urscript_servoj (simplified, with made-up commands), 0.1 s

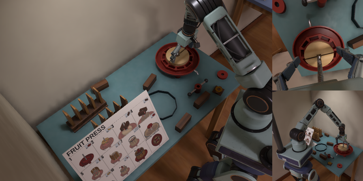R joints 13 49 -35 104 52 35 117, 443 -323 882, 13 -5 -99, 30 95 -1, 138. Torso joints 423. Base. Camera 132 596 1919, 33 -47 -82, -87 -49 -7
servoj([0.2224, 0.8598, -0.6069, 1.8232, 0.9162, 0.6162, 2.0445])
rq_move(0)
set_torso([0.423])
set_base([0.000, 0.000, 0.0000])

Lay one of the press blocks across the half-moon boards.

servoj([0.2218, 0.8619, -0.6076, 1.8209, 0.9148, 0.6184, 2.0463])
